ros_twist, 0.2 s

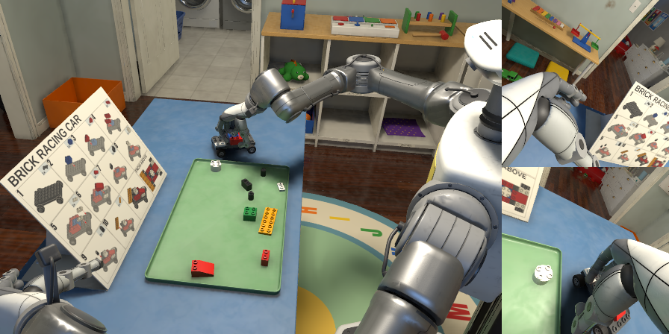R 682 -99 824, 0 1 -100, 100 -3 0, 20, tips 15 25 123, 17 76 124, 6 47 80, -11 43 71. L 537 579 995, 47 -79 -40, -77 -58 26, 104, tips 9 10 133, 25 -112 135, 6 -113 135, -11 -113 131. Camera 88 778 1459, 43 -71 -56, -85 -53 2

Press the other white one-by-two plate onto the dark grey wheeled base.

right_twist: {linear: {x: -0.101, y: 0.024, z: -0.008}, angular: {x: 0.00, y: 0.00, z: 1.23}}
right_gripper: {position: 0.020}
right_thumb: {thumb_x: 0.000, thumb_y: 0.000, thumb_z: 0.000}
right_index: {index_x: 0.000, index_y: 0.000, index_z: 0.000}
right_middle: {middle_x: 0.000, middle_y: 0.000, middle_z: 0.000}
right_ring: {ring_x: 0.000, ring_y: 0.000, ring_z: 0.000}
left_twist: {linear: {x: 0.000, y: 0.000, z: 0.000}, angular: {x: 0.00, y: 0.00, z: 0.00}}
left_gripper: {position: 0.104}
left_thumb: {thumb_x: 0.000, thumb_y: 0.000, thumb_z: 0.000}
left_index: {index_x: 0.000, index_y: 0.000, index_z: 0.000}
left_middle: {middle_x: 0.000, middle_y: 0.000, middle_z: 0.000}
left_ring: {ring_x: 0.000, ring_y: 0.000, ring_z: 0.000}
